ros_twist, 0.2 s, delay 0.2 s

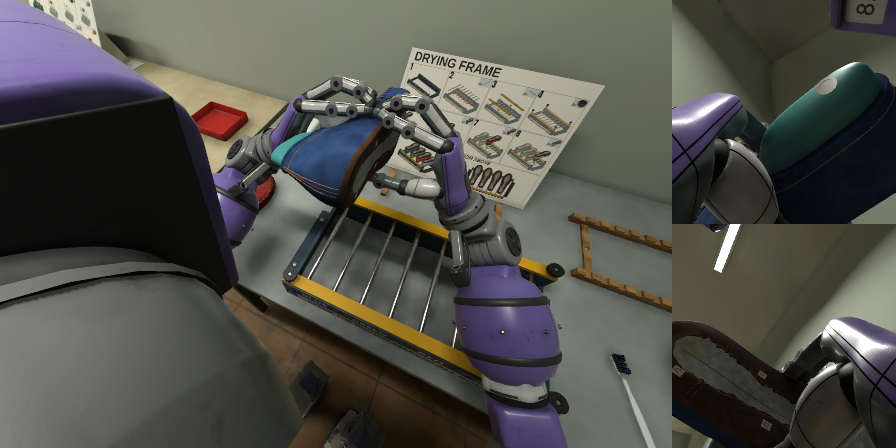R 354 168 328, -27 96 3, 22 3 97, 74, tips 16 2 125, 20 91 128, 3 91 126, -13 94 122. L 342 197 330, 27 -96 -1, -22 -5 -97, 76, tips 16 -1 124, 20 -91 128, 3 -94 126, -13 -96 122. Base. Head 40 57. Camera 123 45 541, 41 35 -84, 65 -76 0

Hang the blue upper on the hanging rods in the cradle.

right_twist: {linear: {x: 0.000, y: 0.000, z: 0.000}, angular: {x: 0.00, y: 0.00, z: 0.00}}
right_gripper: {position: 0.059}
right_thumb: {thumb_x: 0.000, thumb_y: 0.000, thumb_z: 0.000}
right_index: {index_x: 0.000, index_y: 0.000, index_z: 0.000}
right_middle: {middle_x: 0.000, middle_y: 0.000, middle_z: 0.000}
right_ring: {ring_x: 0.000, ring_y: 0.000, ring_z: 0.000}
left_twist: {linear: {x: 0.000, y: 0.000, z: 0.000}, angular: {x: 0.00, y: 0.00, z: 0.00}}
left_gripper: {position: 0.096}
left_thumb: {thumb_x: -0.003, thumb_y: -0.019, thumb_z: 0.005}
left_index: {index_x: 0.001, index_y: -0.011, index_z: -0.006}
left_middle: {middle_x: 0.000, middle_y: 0.000, middle_z: 0.000}
left_ring: {ring_x: 0.000, ring_y: 0.017, ring_z: 0.001}
cmd_vel: {linear: {x: 0.000, y: 0.000}, angular: {z: 0.00}}
head: {pan: 0.00, tilt: 0.00}
